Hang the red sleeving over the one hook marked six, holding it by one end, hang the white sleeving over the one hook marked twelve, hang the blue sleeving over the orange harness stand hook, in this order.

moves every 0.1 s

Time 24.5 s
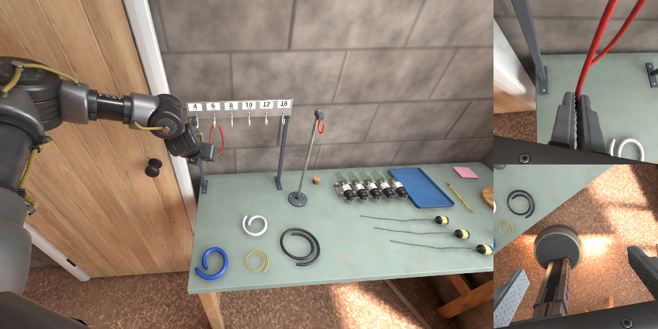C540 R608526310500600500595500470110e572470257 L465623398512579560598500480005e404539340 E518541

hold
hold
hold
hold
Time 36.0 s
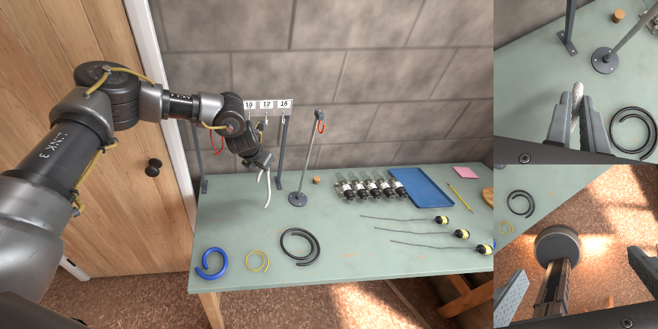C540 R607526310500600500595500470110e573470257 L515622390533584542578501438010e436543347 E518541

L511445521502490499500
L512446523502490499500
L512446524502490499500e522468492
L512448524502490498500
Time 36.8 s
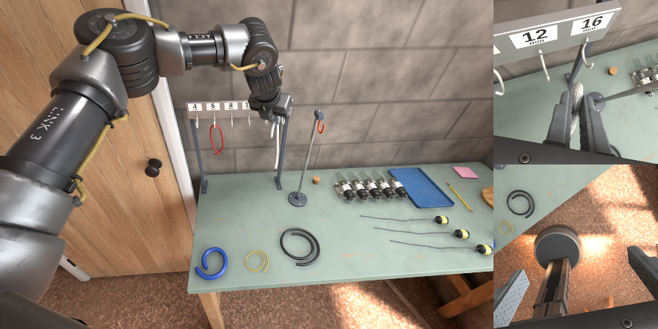C540 R607526310500600500595500470110e572470257 L522587405525582552590500457010e450524342 E518541

hold
hold
hold
hold
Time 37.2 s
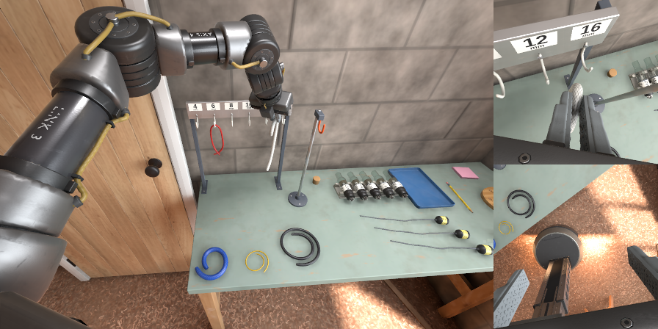C540 R608526310500600500595500470110e572470257 L523587405525582552590500457010e452523342 E518541

hold
hold
hold
hold
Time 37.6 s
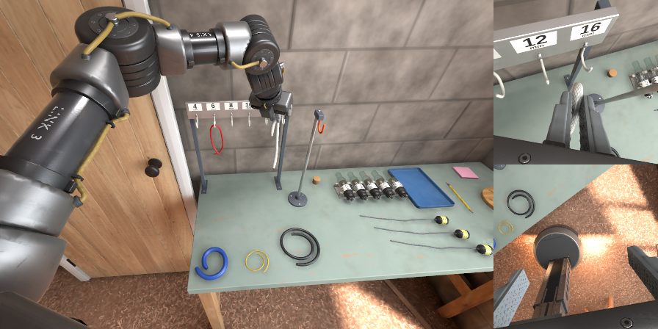C540 R608526310500600500595500470110e572470257 L523587405525582552590500457010e451523342 E518541

hold
hold
hold
hold
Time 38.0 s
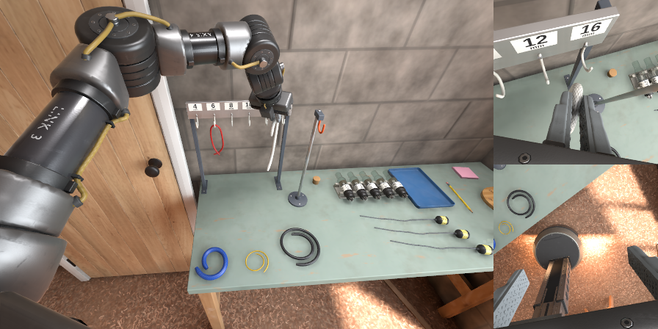C540 R608526310500600500595500470110e572470257 L523587405525582552590500457010e451523342 E518541

hold
hold
hold
hold
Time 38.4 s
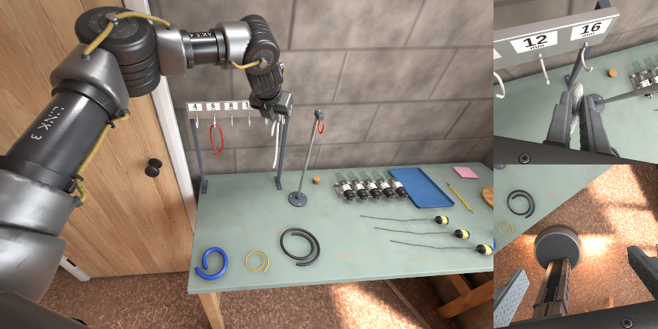C540 R608526310500600500595500470110e572470257 L523587405525582552590500457010e451523342 E518541

hold
hold
hold
hold
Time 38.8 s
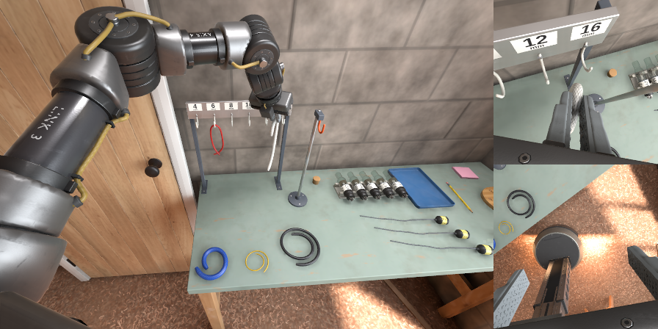C540 R608526310500600500595500470110e572470257 L523587405525582552590500457010e451523342 E518541

hold
hold
hold
hold
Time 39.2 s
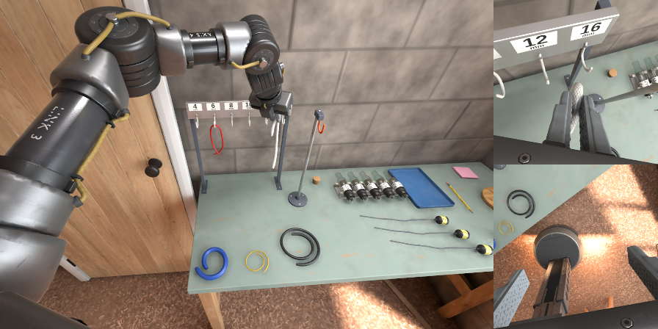C540 R608526310500600500595500470110e572470257 L523587405525582552590500457010e451523342 E518541

hold
hold
hold
hold
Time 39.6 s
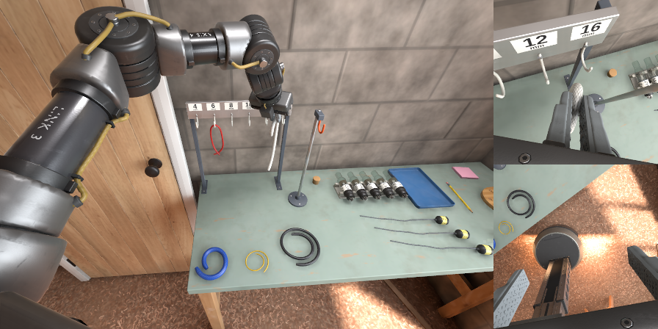C540 R608526310500600500595500470110e572470257 L523587405525582552590500457010e451523342 E518541

hold
hold
hold
hold
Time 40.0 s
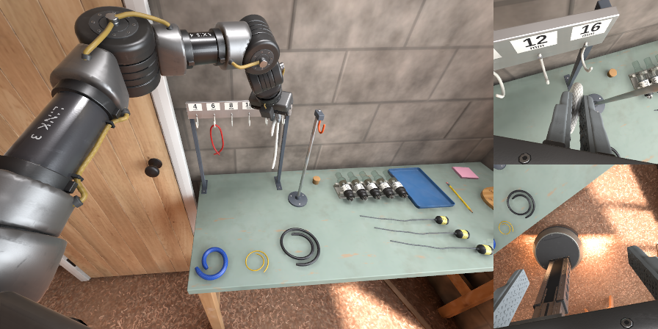C540 R608526310500600500595500470110e572470257 L523587405525582552590500457010e451523342 E518541

hold
hold
hold
hold
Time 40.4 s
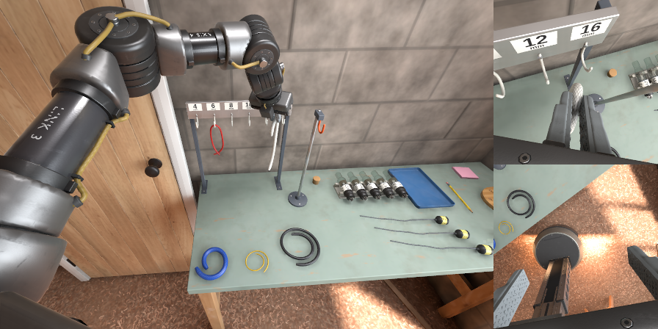C540 R608526310500600500595500470110e572470257 L523587405525582552590500457010e451523342 E518541

hold
hold
hold
hold
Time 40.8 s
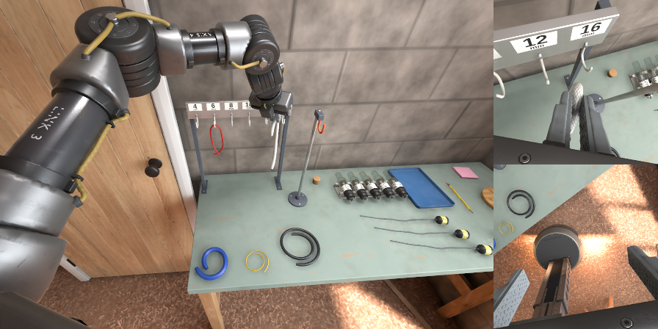C540 R608526310500600500595500470110e572470257 L523587405525582552590500457010e451523342 E518541

hold
hold
hold
hold
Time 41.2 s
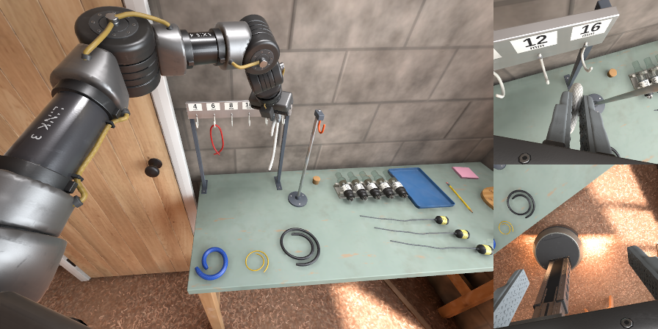C540 R608526310500600500595500470110e572470257 L523587405525582552590500457010e451523342 E518541

hold
hold
hold
hold
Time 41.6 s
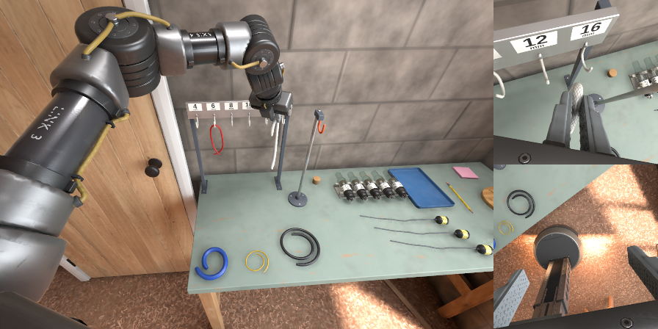C540 R608526310500600500595500470110e572470257 L523587405525582552590500457010e451523342 E518541

hold
hold
hold
hold
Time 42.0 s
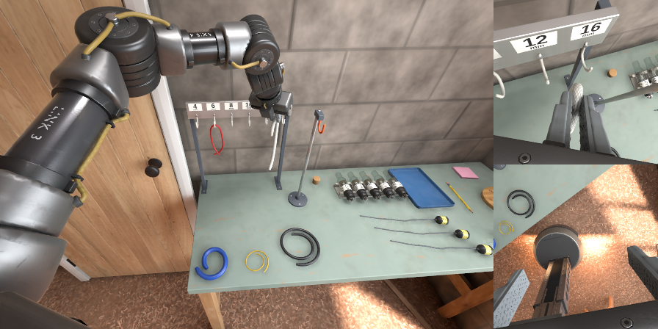C540 R608526310500600500595500470110e572470257 L523587405525582552590500457010e451523342 E518541

hold
hold
hold
L498500508
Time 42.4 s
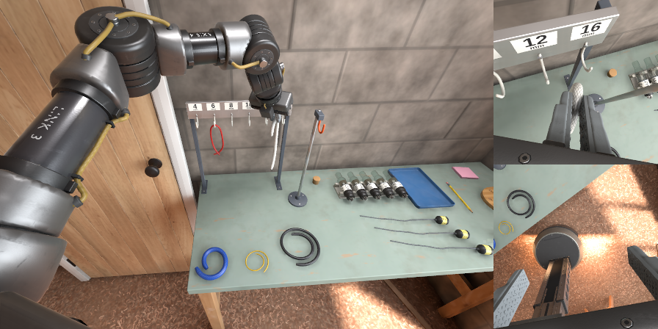C540 R608526310500600500595500470110e572470257 L523587406525582552590500457010e451523342 E518541

L496501516
L489502522
L482503521500501500500
L474502513
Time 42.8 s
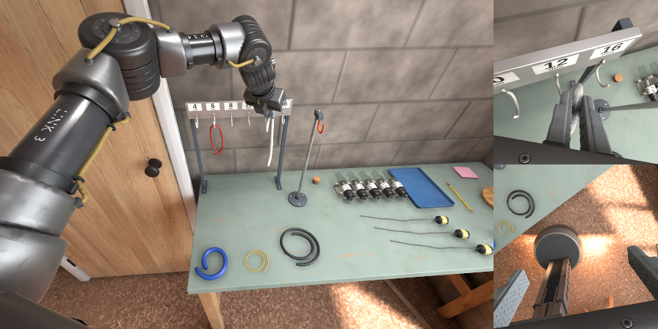C540 R607526310500600500595500470110e572470257 L517588413525582552590500457010e451525343 E518541

L469502502500500500500
L473506488
L482513479
L493523476
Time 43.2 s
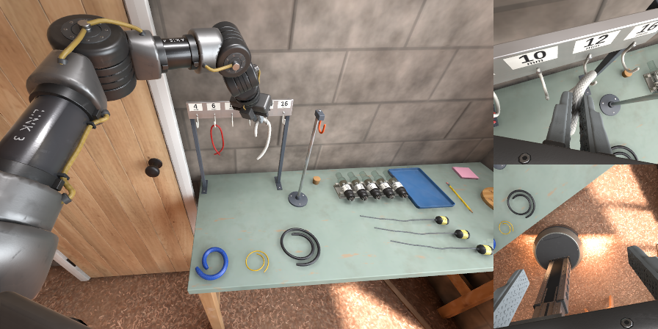C540 R608526310500600500595500470110e573470257 L509591409525582552590500457010e440526344 E518541

L500531479501500500500
L503538485502500499500
L503540491503500499500e495521505
L501532495502500498500e497517504
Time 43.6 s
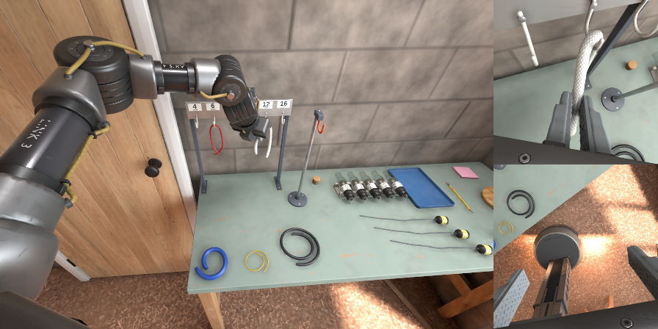C540 R608526310500600500595500470110e572470257 L509606403526580555590501457010e435533345 E518541

L501522496502500499500
L500512498
hold
hold
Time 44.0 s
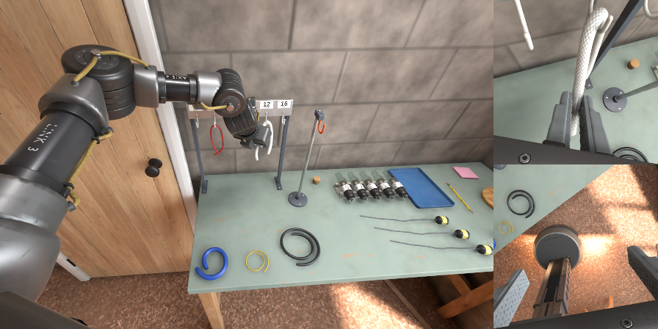C540 R608526310500600500595500470110e573470257 L510610403526579556590500457010e436536346 E518541

hold
hold
hold
hold
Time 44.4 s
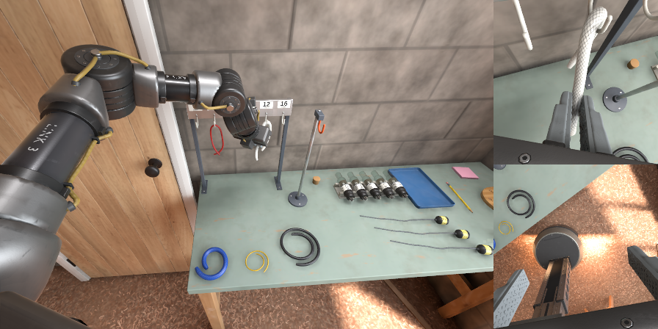C540 R608526310500600500595500470110e572470257 L510610403526579556590500457010e436536346 E518541

hold
hold
hold
hold
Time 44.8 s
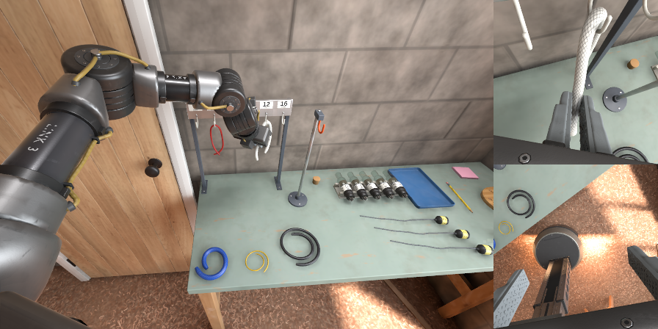C540 R608526310500600500595500470110e572470257 L509610403526579556590500457010e436536346 E518541

hold
hold
hold
hold
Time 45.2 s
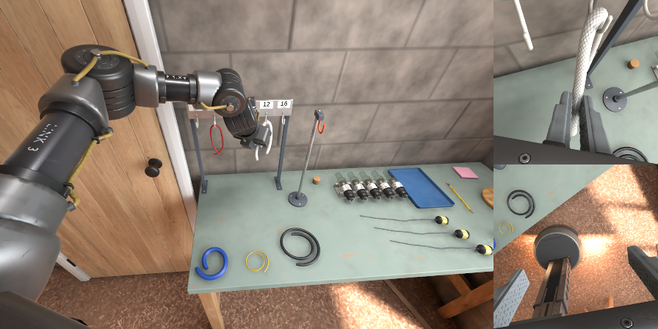C540 R608526310500600500595500470110e572470257 L510610403526579556590500457010e436536346 E518541

hold
hold
hold
hold
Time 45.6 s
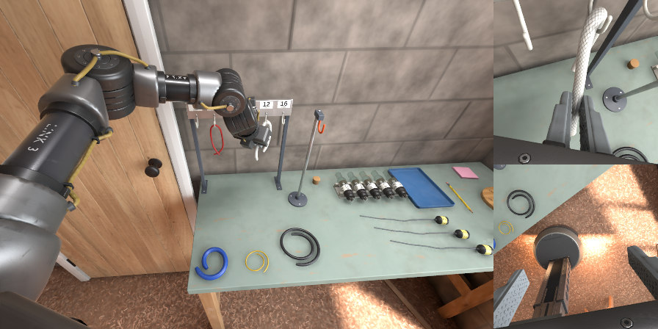C540 R608526310500600500595500470110e572470257 L510610403526579556590500457010e436536346 E518541

hold
hold
hold
hold
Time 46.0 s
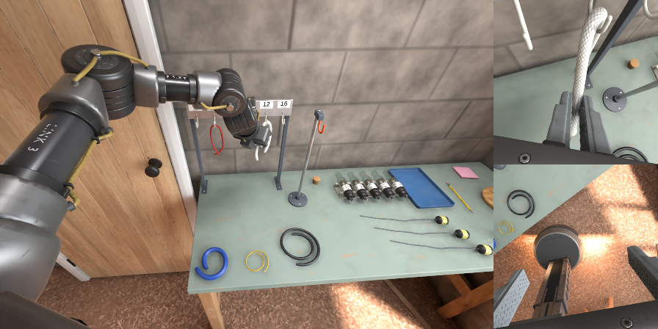C540 R608526310500600500595500470110e572470257 L510610403526579556590500457010e436536346 E518541

hold
hold
hold
hold
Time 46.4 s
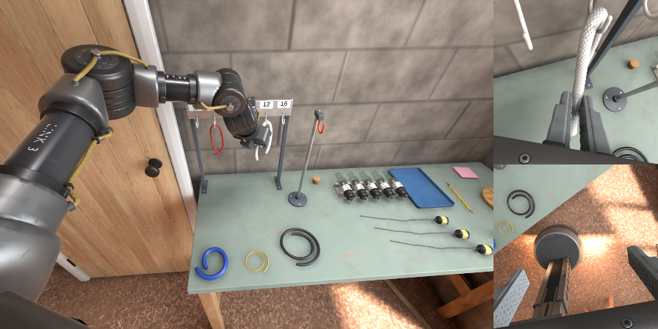C540 R608526310500600500595500470110e572470257 L510610403526579556590500457010e436536346 E518541

hold
hold
hold
hold
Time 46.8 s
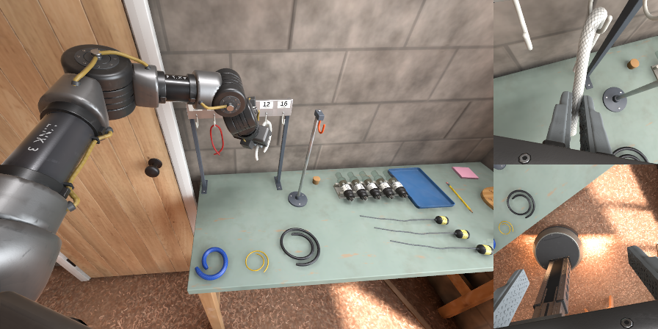C540 R608526310500600500595500470110e572470257 L510610403526579556590500457010e436536346 E518541

hold
hold
hold
hold
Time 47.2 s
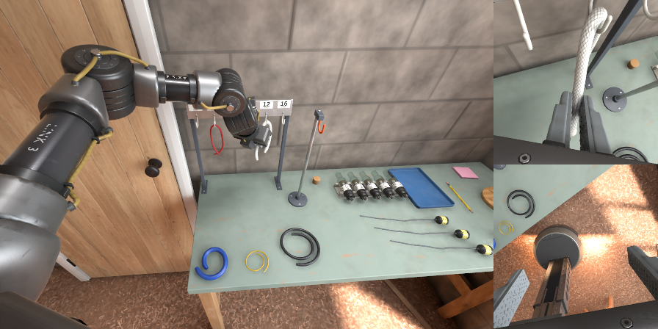C540 R608526310500600500595500470110e572470257 L510610403526579556590500457010e436536346 E518541

hold
hold
hold
hold
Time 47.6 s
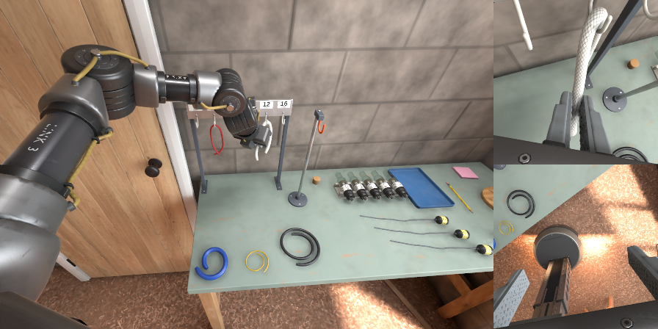C540 R608526310500600500595500470110e572470257 L510610403526579556590500457010e436536346 E518541

hold
L500500499500500500524
hold
hold
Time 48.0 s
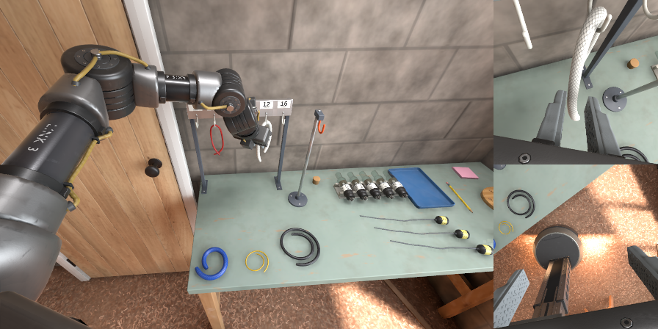C540 R608526310500600500595500470110e572470257 L510610403526579556590500457022e436536346 E518541

hold
L499500499
L498499492
L496498483
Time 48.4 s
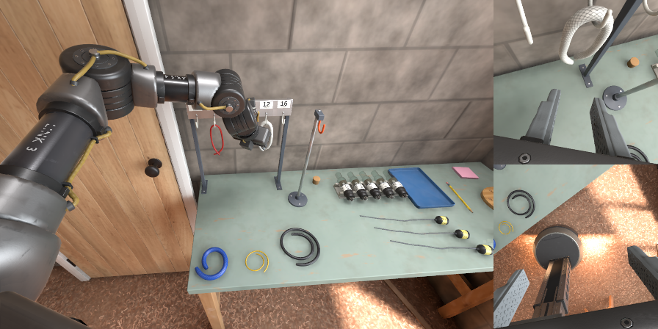C540 R608526310500600500595500470110e572470257 L509610401526579556590500457034e435536346 E518541

L493497471
L489500462499500500500
L484509458
L478520459497500501500
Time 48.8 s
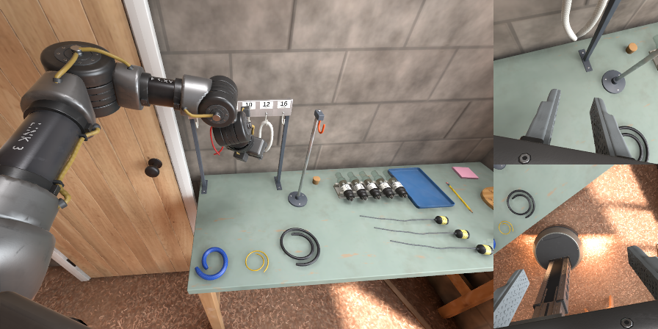C540 R608526310500600500595500470110e572470257 L504612386526579555590500457034e429535346 E518541

L474530462496500502500e484510500
L472535466495500502500e484513500
L472537466495500502500e485515500
L472537466495500503500
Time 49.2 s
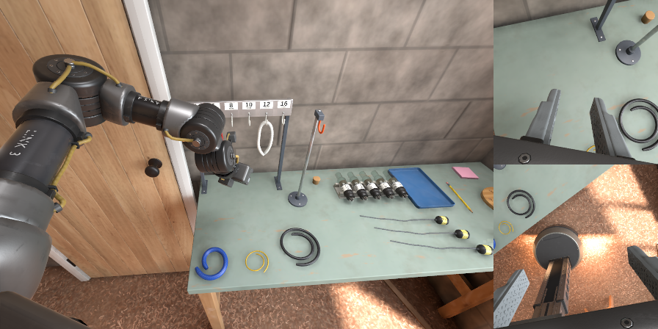C540 R608526310500600500595500470110e572470257 L494625372524583550590500457034e423540345 E518541

L472536466495500503500
L472536466495500502500
L471537466495500502500
L471537465495500502500
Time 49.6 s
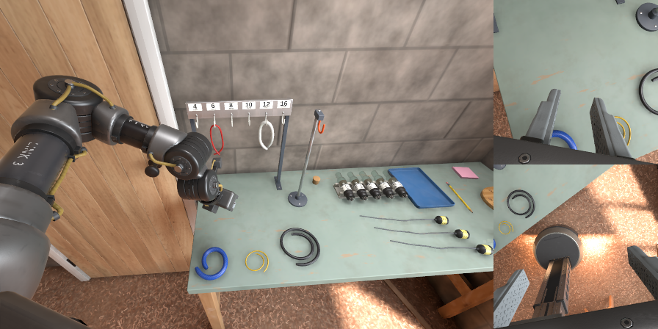C540 R608526310500600500595500470110e572470257 L484637361522586545590500457034e416549345 E518541

L471537466495500502500
L472536466495500502500e484524496
Re500500500 L472536466495500503500e485525495
L472536466496500503500e483528493
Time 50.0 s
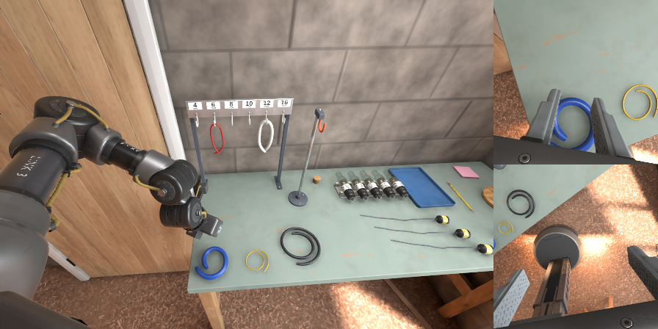C540 R608525310500600500595500470110e573470256 L471653345519590539590500457034e410558343 E518541

L474534467496500502500e480529490
L475533470496500502503
L480524477497500501500
L487516484498500501500
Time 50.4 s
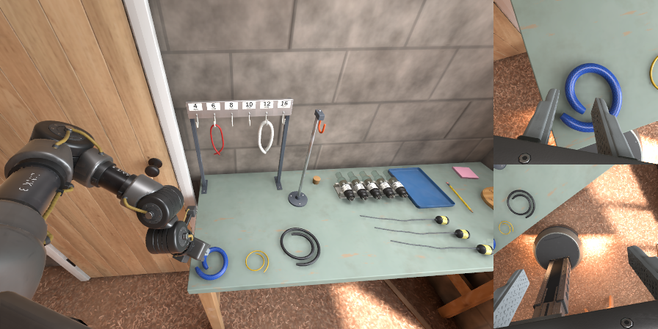C540 R608526310500600500595500470110e573470257 L463665335517592535590500457037e403569339 E518541

L494508492
hold
L500500500
hold
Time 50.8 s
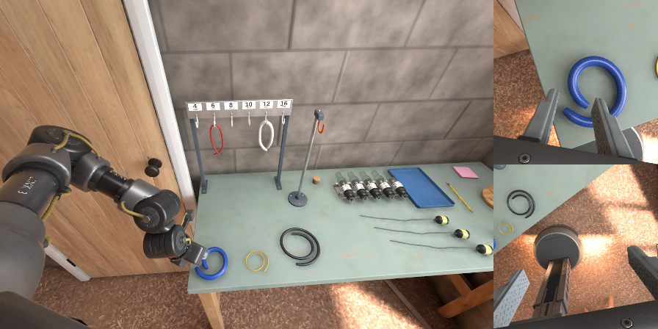C540 R608526310500600500595500470110e572470257 L462666334516592535590500457037e401571338 E518541

hold
hold
hold
hold
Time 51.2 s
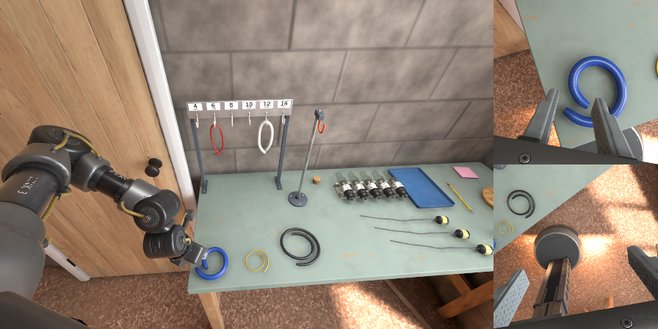C540 R608526310500600500595500470110e573470257 L462666334516592534590500457037e401571338 E518541

hold
hold
hold
L501506503500499500500
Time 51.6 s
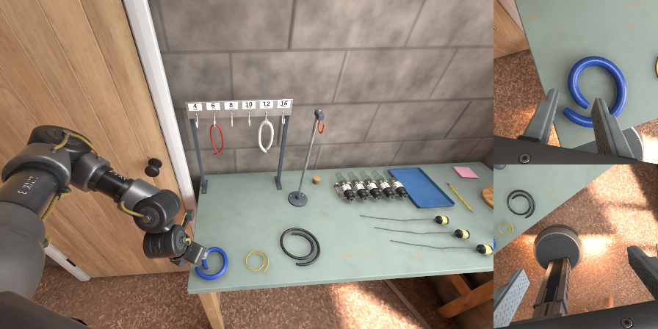C540 R608526310500600500595500470110e573470257 L462666334516592534590500457037e401571338 E518541

L503513507
L505521512499498500500
L506524515
L505524513
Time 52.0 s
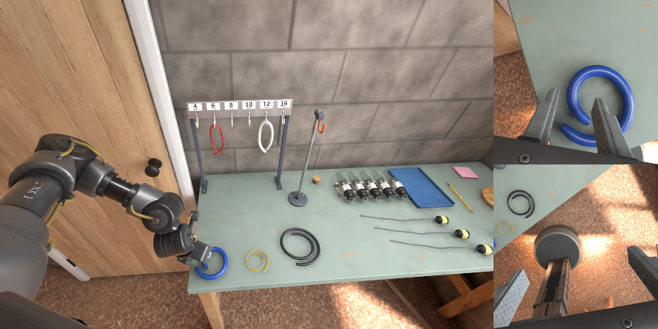C540 R608526310500600500595500470110e573470257 L464675339515593534591500459037e401576337 E518541

L503520509500499500500
L502516505
L501514502
L501513501e501508498
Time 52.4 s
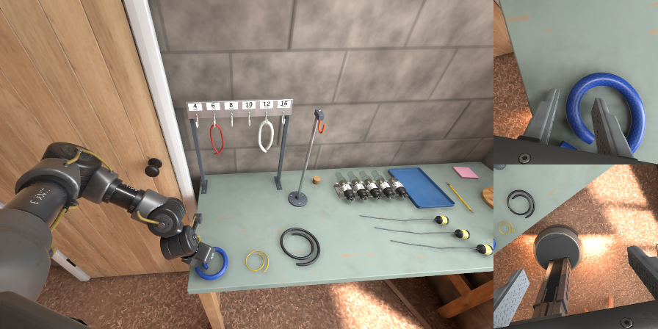C540 R608526310500600500595500470110e573470257 L464681341515593534592500460037e402581336 E518541

L501512500e502506499
Le501504499
hold
L499500500
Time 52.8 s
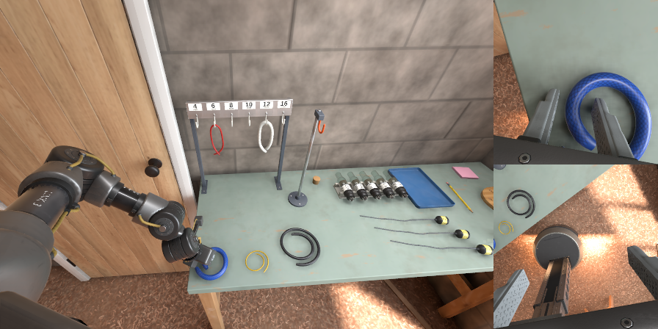C540 R608526310500600500595500470110e572470257 L465684341515593534592500460037e403583336 E518541

L500500499500500500497
hold
L500500500
L500500500500500500497
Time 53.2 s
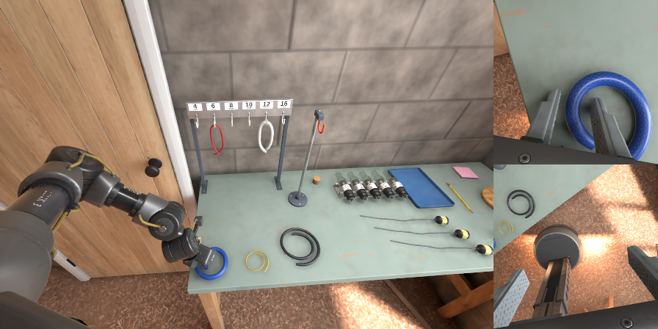C540 R608526310500600500595500470110e572470257 L464684341515593534592500460033e403583336 E518541

L500500500500500500497
hold
L500500500500500500497
hold
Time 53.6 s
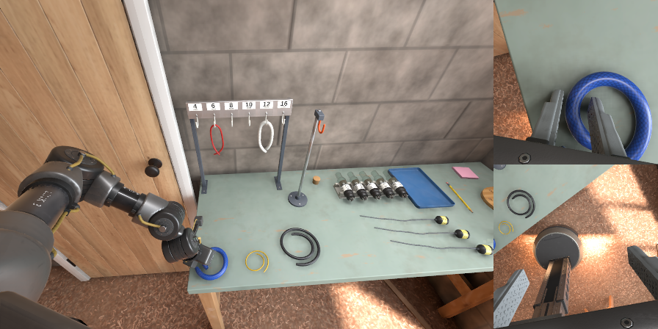C540 R608526310500600500595500470110e572470257 L464684341515593534592500460028e403583336 E518541

L500500500500500500497
hold
L500500500500500500497
hold
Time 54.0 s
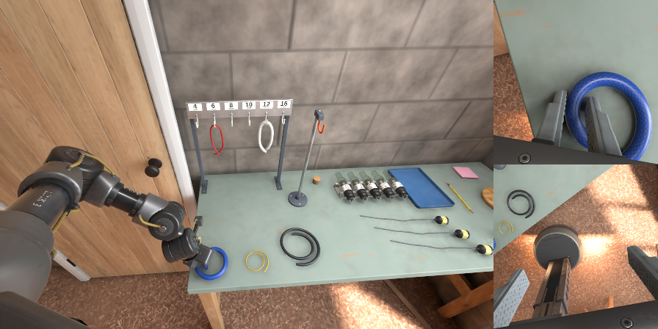C540 R608526310500600500595500470110e572470257 L464684341515593534592500460022e403583336 E518541

L500499500501500500497
hold
L500500499500500500497
hold
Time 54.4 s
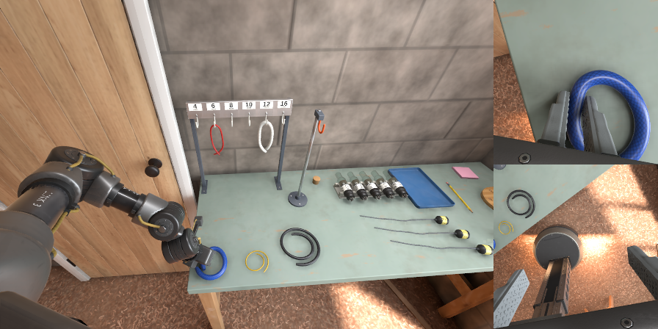C540 R608526310500600500595500470110e572470257 L464684341515593534592500460016e403583336 E518541

L500500500500500500497
hold
L500500500500500500497
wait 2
L503491501
L506481503501500499500
